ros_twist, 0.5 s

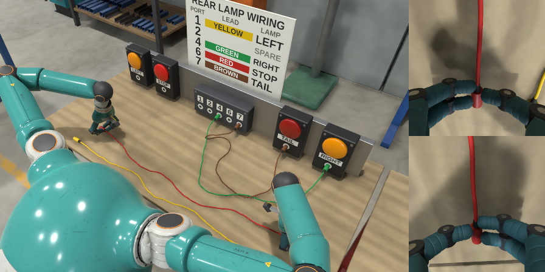R 367 -454 21, 1 -28 -96, 100 0 1, 7, tips 0 -13 130, 12 9 130, -12 12 131. L 370 372 21, 2 29 -96, -99 10 1, 7, tips 0 13 130, 12 -9 130, -12 -12 131. Base. Camera -180 -530 930, 58 42 -69, 59 -81 0

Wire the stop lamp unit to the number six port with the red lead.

right_twist: {linear: {x: 0.001, y: 0.010, z: 0.037}, angular: {x: 0.00, y: 0.00, z: 0.00}}
right_gripper: {position: 0.000}
right_thumb: {thumb_x: 0.000, thumb_y: 0.000, thumb_z: 0.000}
right_index: {index_x: 0.000, index_y: 0.000, index_z: 0.000}
right_middle: {middle_x: 0.000, middle_y: 0.000, middle_z: 0.000}
left_twist: {linear: {x: -0.001, y: -0.009, z: 0.038}, angular: {x: 0.00, y: 0.00, z: 0.00}}
left_gripper: {position: 0.000}
left_thumb: {thumb_x: 0.000, thumb_y: 0.000, thumb_z: 0.000}
left_index: {index_x: 0.000, index_y: 0.000, index_z: 0.000}
left_middle: {middle_x: 0.000, middle_y: 0.000, middle_z: 0.000}
cmd_vel: {linear: {x: 0.000, y: 0.000}, angular: {z: 0.000}}
